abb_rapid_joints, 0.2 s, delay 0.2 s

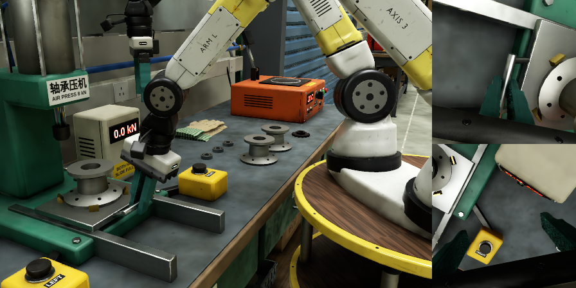R joints 23 22 -2 84 -8 70 -22, 564 -416 262, 0 0 -100, 0 -100 0, 110. L joints -33 43 -7 100 5 23 67, 616 -151 73, 23 -23 -95, 67 -67 33, 11. Camera 679 625 450, -27 -91 -30, -96 29 0
T_ROB_R: MoveAbsJ [23.1,21.9,-1.7,84.4,-8.2,69.9,-22.0], vmax, fine, tool0;
T_ROB_R: g_MoveTo 110.0;
T_ROB_L: MoveAbsJ [-32.6,43.0,-6.6,100.3,5.5,23.0,67.4], vmax, fine, tool0;
T_ROB_L: g_MoveTo 11.1;

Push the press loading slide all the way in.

T_ROB_R: MoveAbsJ [23.1,21.9,-1.6,84.4,-8.1,70.0,-22.1], vmax, fine, tool0;
T_ROB_L: MoveAbsJ [-34.4,50.3,-7.5,86.0,5.9,29.3,69.6], vmax, fine, tool0;
T_ROB_L: g_MoveTo 0.3;
